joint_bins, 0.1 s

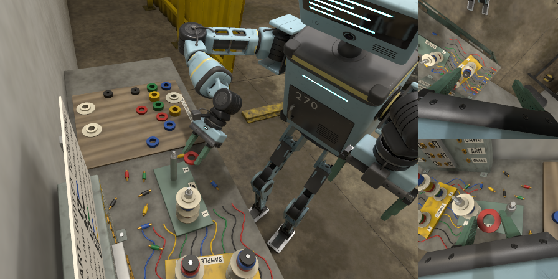R joints 115 43 -99 118 -131 76 84, 556 -171 1004, 65 -1 -76, -2 -100 0, 49. L joints 141 39 -87 78 -71 116 -136, 506 268 1259, 0 0 -100, 0 100 0, 110. Torso joints 451. Base. Camera 985 259 1755, -51 -44 -74, -72 69 9

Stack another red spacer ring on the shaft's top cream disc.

128 121 130 114 135 115 109 90 128 128 128 128 128 128 128 255 128 128 128 128
